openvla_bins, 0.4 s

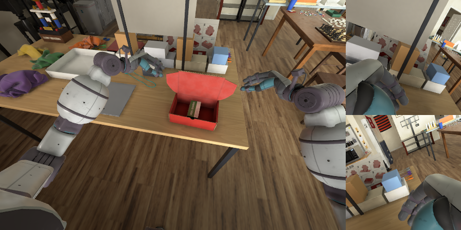R 339 -139 622, -68 2 73, 54 -66 52, 34, tips 21 31 153, 30 85 155, 5 85 155. L -65 -226 693, 82 36 45, 0 79 -61, 34, tips 22 -31 153, 30 -86 155, 6 -85 154. Base. Camera 630, 0 -61 -79

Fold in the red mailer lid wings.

129 127 129 130 124 126 71 128 128 128 128 128 128 128 128 128 128 128 128 128 128 128 73 128 128 128 128 128 128 128 128 128 128 128 128
